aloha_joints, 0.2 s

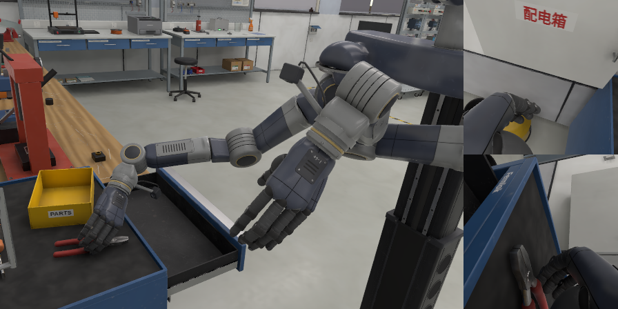R joints 51 51 -46 39 91 -62 -134, 639 -414 123, 66 -9 -75, 22 97 7, 44, tips 13 14 124, 20 76 126, 4 71 126, -12 70 122, -27 74 109. L joints -72 81 60 105 -63 -92 29, 498 -3 417, 14 -60 -79, -79 -55 27, 96, tips 15 12 123, 21 -106 124, 4 -106 125, -13 -107 122, -28 -104 102. Torso joints 737. Camera 837 382 729, -55 -73 -41, -82 57 8
[-1.256, 1.415, 1.050, 1.824, -1.106, -1.604, 0.498, 1.00, 0.015, 0.012, 0.123, 0.021, -0.106, 0.124, 0.004, -0.106, 0.125, -0.013, -0.107, 0.122, -0.028, -0.104, 0.102, 0.898, 0.892, -0.799, 0.685, 1.582, -1.084, -2.333, 0.46, 0.013, 0.014, 0.124, 0.020, 0.076, 0.126, 0.004, 0.071, 0.126, -0.012, 0.070, 0.122, -0.027, 0.074, 0.109, 0.737]

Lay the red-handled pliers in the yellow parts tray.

[-1.257, 1.416, 1.049, 1.820, -1.107, -1.603, 0.502, 1.00, 0.015, 0.012, 0.123, 0.021, -0.106, 0.124, 0.004, -0.106, 0.125, -0.013, -0.107, 0.122, -0.028, -0.104, 0.102, 0.892, 0.894, -0.798, 0.666, 1.584, -1.086, -2.345, 0.30, 0.015, 0.022, 0.123, 0.021, 0.073, 0.125, 0.004, 0.070, 0.125, -0.012, 0.069, 0.122, -0.027, 0.071, 0.109, 0.737]
